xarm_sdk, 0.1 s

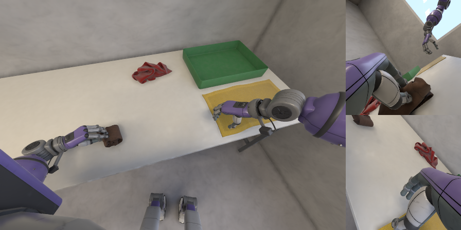R 398 -188 101, 0 0 -100, 57 82 0, 51, tips 15 14 124, 21 80 125, 4 80 125, -12 80 121. L 308 329 46, 40 -64 -66, -34 56 -75, 5, tips 16 -32 124, 22 -53 126, 3 -51 127, -13 -48 122. Base. Head 5 58. Camera 125 6 565, 53 5 -85, 9 -100 0
right.set_servo_cartesian([398.0, -187.6, 101.1, -179.9, 0.1, 144.9])
right.set_gripper_position(450)
right.move_thumb(14.9, 13.9, 124.1)
right.move_index(21.0, 79.7, 125.1)
right.move_middle(4.0, 79.7, 125.0)
right.move_ring(-12.5, 79.8, 121.5)
left.set_servo_cartesian([308.2, 329.3, 46.5, -131.1, 0.3, -148.2])
left.set_gripper_position(43)
left.move_thumb(15.8, -31.9, 124.3)
left.move_index(21.9, -53.0, 126.5)
left.move_middle(2.6, -50.6, 127.3)
left.move_ring(-12.8, -48.5, 122.3)
base.move(0.0, 0.0, 0.0)
head.move(5.1, 58.0)

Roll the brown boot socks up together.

right.set_servo_cartesian([398.0, -187.6, 101.5, -180.0, 0.1, 144.9])
right.set_gripper_position(449)
right.move_thumb(15.0, 13.9, 124.1)
right.move_index(21.0, 80.0, 125.1)
right.move_middle(4.0, 79.5, 124.9)
right.move_ring(-12.4, 79.4, 121.5)
left.set_servo_cartesian([306.2, 333.3, 45.2, -137.4, 0.1, -148.2])
left.set_gripper_position(168)
left.move_thumb(14.8, -19.9, 124.3)
left.move_index(20.9, -72.0, 126.5)
left.move_middle(2.6, -76.6, 126.3)
left.move_ring(-13.8, -75.5, 123.3)
base.move(-0.1, -0.1, 0.0)
